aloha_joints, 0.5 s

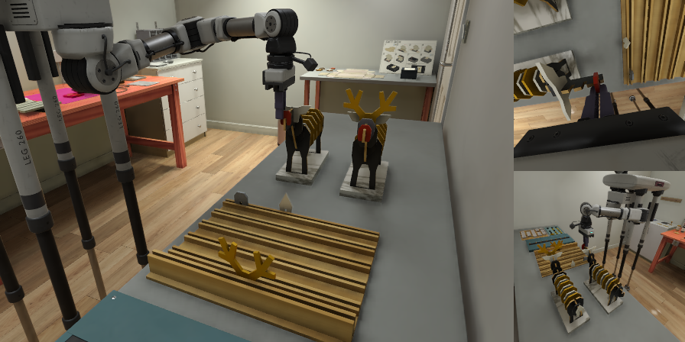R joints -84 100 83 109 78 94 -28, 650 218 250, 0 0 -100, 3 -100 0, 5. Torso joints 676. Base. Camera 955 -640 493, -37 83 -41, 92 40 -2
[-1.460, 1.748, 1.444, 1.906, 1.362, 1.632, -0.494, 0.04, 0.676, 0.000, 0.000, 0.000]

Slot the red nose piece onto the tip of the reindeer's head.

[-1.462, 1.738, 1.463, 1.904, 1.379, 1.625, -0.490, 0.00, 0.675, 0.000, 0.000, 0.000]
